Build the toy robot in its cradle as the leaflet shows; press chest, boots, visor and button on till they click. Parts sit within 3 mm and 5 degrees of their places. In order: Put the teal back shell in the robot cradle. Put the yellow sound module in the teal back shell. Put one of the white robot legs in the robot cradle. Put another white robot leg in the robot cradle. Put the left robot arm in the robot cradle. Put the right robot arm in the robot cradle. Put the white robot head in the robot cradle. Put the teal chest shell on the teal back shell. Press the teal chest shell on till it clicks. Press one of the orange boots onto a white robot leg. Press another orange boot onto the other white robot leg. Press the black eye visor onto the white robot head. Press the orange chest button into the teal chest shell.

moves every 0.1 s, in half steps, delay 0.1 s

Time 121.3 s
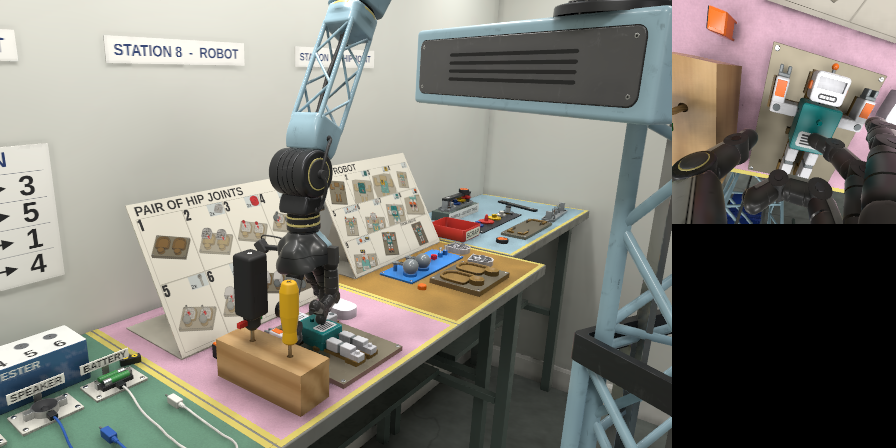C515 R490613479505600499547499588066t500453676i530610669m500542678r470475619e526444519

R500490498m500501502
R502468500m500502501
R505446505497500504500m500502500
R514434514503500509500m500501499e542438506
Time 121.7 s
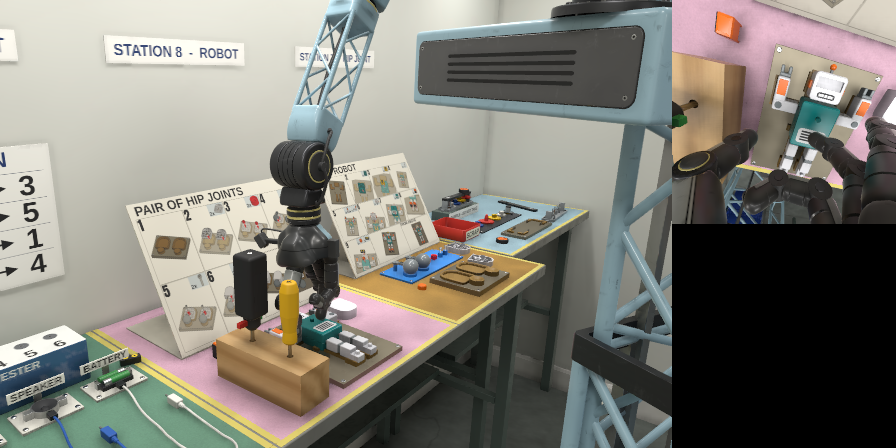C515 R490607479503600497547501588068t500453676i530610669m500544680r470475619e529437519

R521432525508500515500e562440515
R528446530509498520500e583460528
R531462533511498522500
R531476533513500524500
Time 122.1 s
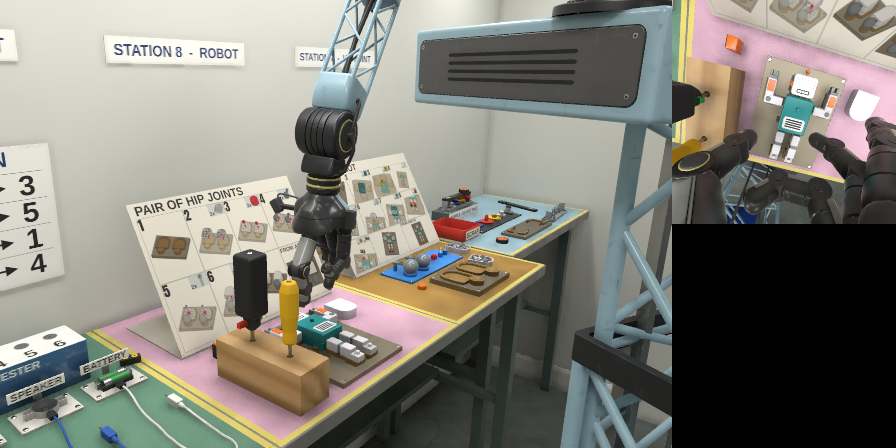C515 R495595485491599504546500589068t500453676i530610669m500544679r470475619e545428524

R530484533515500524500
R528492530513500524500
R524498528511500522500
R519504523510498518500
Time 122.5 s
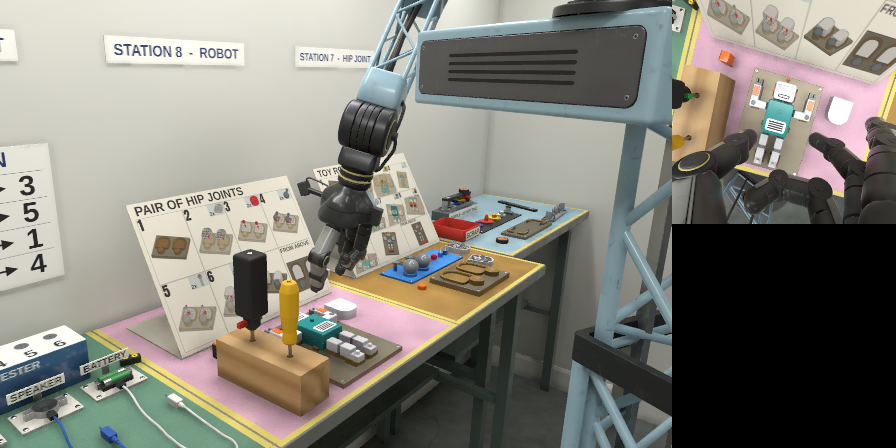C515 R501592492475596513546500589068t500453676i530610669m500544679r470475619e568435532

R517508521508498513500
R514510514504500511500
R511510510503500507500
R505508505
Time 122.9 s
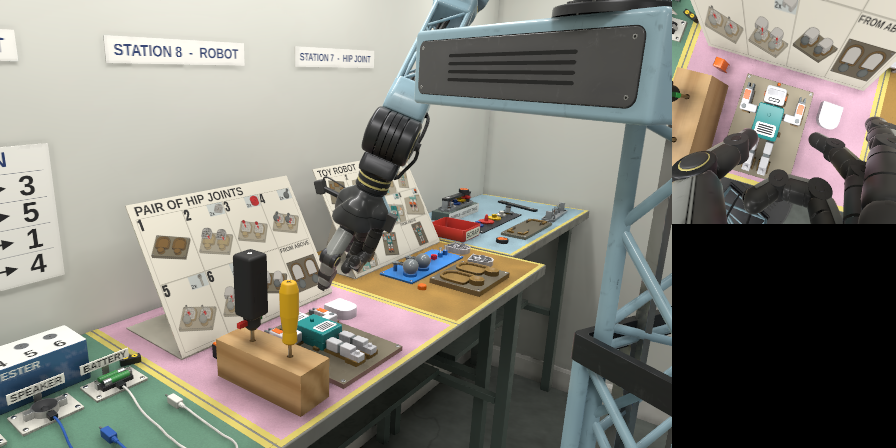C515 R504594495468593517545499589068t500453676i530610669m500544679r470475619e579442535

R502504502502500502500
hold
hold
Rt500497500m500504500r500500505
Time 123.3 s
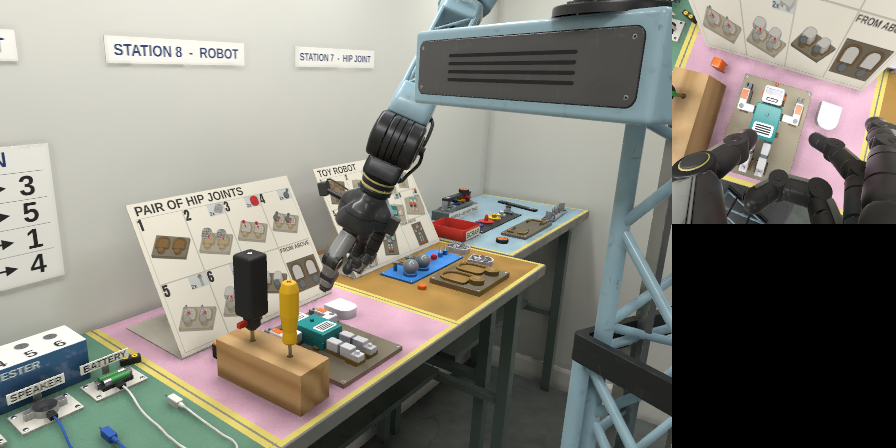C515 R504595496467593518545499589068t500453676i530610669m500544679r470475619e581443536

Rt500481500m500516500r500505510
Rt500494502r500505510
R500500500t500489501m500516499r500506510
Rt500485499m500516499r500506510
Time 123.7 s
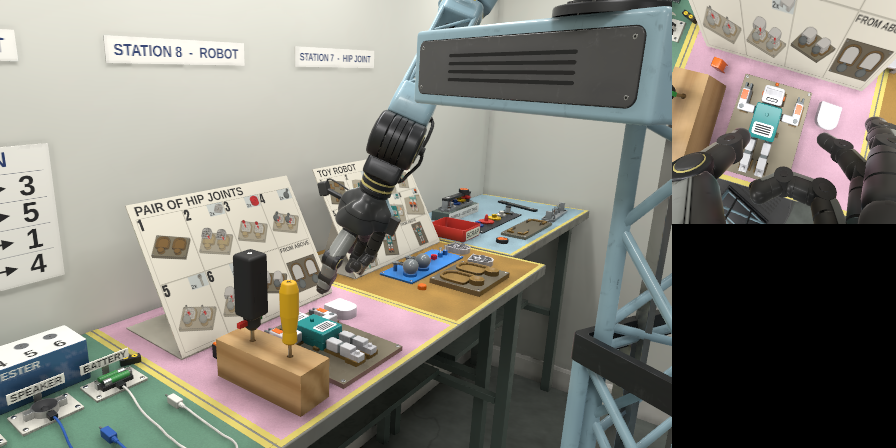C515 R504595496467593518545499589094t500442677i530610669m500560679r470479629e581443536

Rt500482498m500516498r500507510
Rt500484498m500516497r500507510
Rt500488498m500516496r500508509
Rt500490499m500515496r500508509
